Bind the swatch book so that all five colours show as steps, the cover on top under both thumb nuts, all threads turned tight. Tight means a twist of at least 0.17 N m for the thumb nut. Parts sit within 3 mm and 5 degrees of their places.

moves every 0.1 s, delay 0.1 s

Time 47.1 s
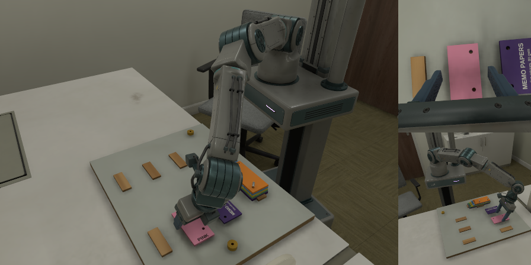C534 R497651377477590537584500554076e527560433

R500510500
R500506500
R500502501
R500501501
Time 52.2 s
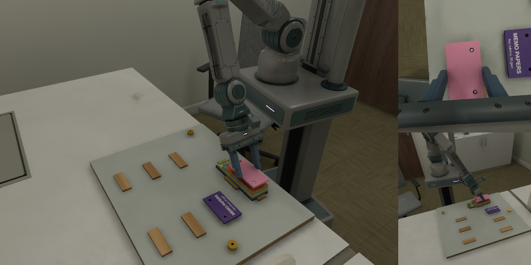C534 R537645414525590463416502446057e509515477

R500504500
R500505501
R500505501
R500504500
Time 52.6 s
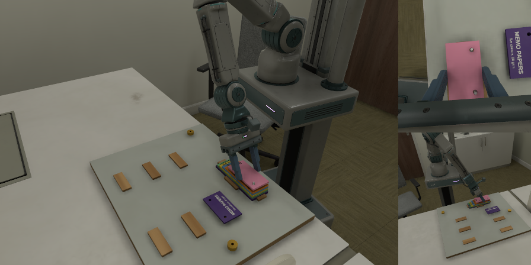C534 R537647414525590463416502446057e508517476

R500502500
hold
hold
R500500500500500500519
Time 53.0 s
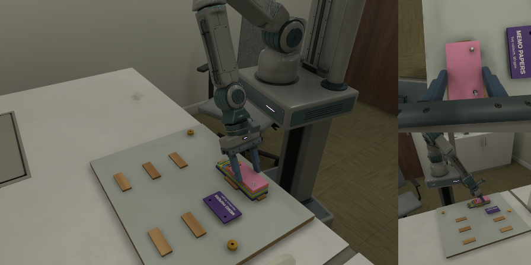C534 R537648414525590463416502446057e508518475

hold
hold
hold
R500499500
R500494500
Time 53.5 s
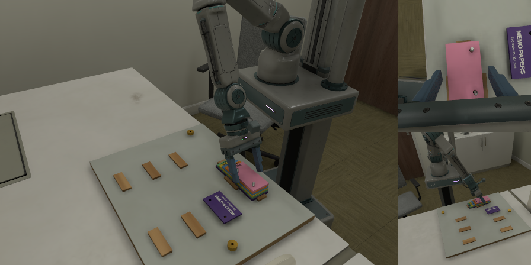C534 R537648414525590463416502446076e508518475

R499489499
R495485495
R489485488
R479492478
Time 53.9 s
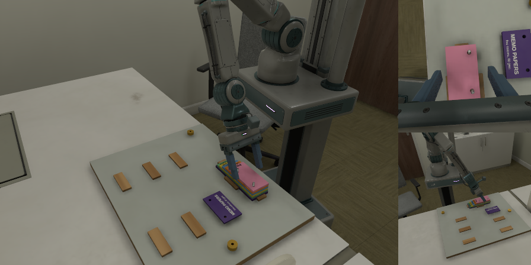C534 R536643412525590463416502446076e510515476

R472501471501500501500e501509486
R468508466e497516481
R467510465500500501500e496520480
R473512471
